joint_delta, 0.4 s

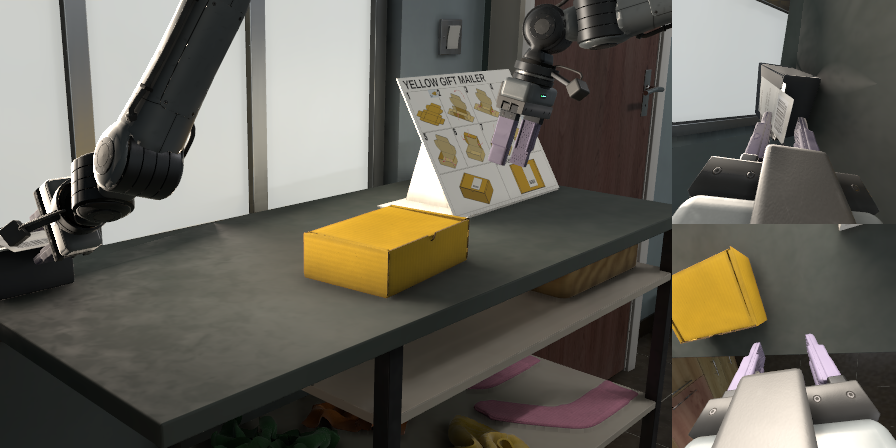R joints -39 10 -26 117 5 -65 11, 185 -88 163, 14 20 -97, 19 -97 -17, 60. L joints 13 39 -89 21 46 7 17, 409 597 83, 86 11 -50, -50 -7 -87, 34. Torso joints 768. Base. Camera -664 906 384, 77 -58 -25, -60 -80 1

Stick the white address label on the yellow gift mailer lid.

R499500500501500499500500 L523519478531487482502473 B500500500
